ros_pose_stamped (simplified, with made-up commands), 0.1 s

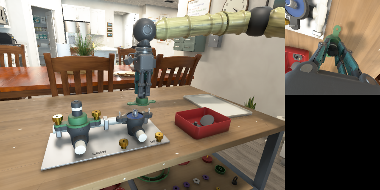R 748 69 918, 0 0 -100, 98 -20 0, 25. Camera 221 424 1105, 79 -53 -31, -55 -83 4
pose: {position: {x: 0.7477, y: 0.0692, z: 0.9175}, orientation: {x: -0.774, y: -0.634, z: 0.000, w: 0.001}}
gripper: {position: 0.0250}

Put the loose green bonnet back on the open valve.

pose: {position: {x: 0.7140, y: 0.1001, z: 0.9413}, orientation: {x: -0.774, y: -0.633, z: 0.003, w: 0.001}}
gripper: {position: 0.0198}
